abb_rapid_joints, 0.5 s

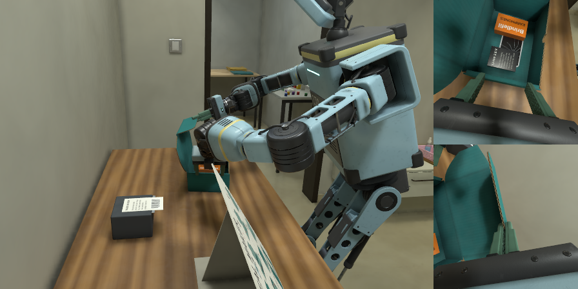R joints 83 38 -83 119 -1 -61 -5, 559 -61 1013, 88 35 -31, 33 -1 94, 2. L joints 83 40 -81 94 91 -58 -43, 493 105 865, 0 -54 -84, -100 -1 1, 78. Torso joints 464. Base. Camera 443 1162 1333, 2 -94 -33, -100 -3 2
T_ROB_R: MoveAbsJ [82.6,37.7,-83.1,119.4,-0.9,-60.8,-5.3], vmax, fine, tool0;
T_ROB_R: g_MoveTo 2.1;
T_ROB_L: MoveAbsJ [83.1,40.2,-81.0,94.2,91.5,-58.2,-42.9], vmax, fine, tool0;
T_ROB_L: g_MoveTo 78.5;
Set_torso [463.7];
Set_base [0.0,0.0,0.0];

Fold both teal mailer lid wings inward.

T_ROB_R: MoveAbsJ [67.5,33.1,-83.3,103.2,-54.1,-52.5,14.1], vmax, fine, tool0;
T_ROB_R: g_MoveTo 0.0;
T_ROB_L: MoveAbsJ [82.8,39.9,-81.5,93.8,90.9,-58.1,-42.9], vmax, fine, tool0;
T_ROB_L: g_MoveTo 78.7;
Set_base [-0.1,0.0,0.0];
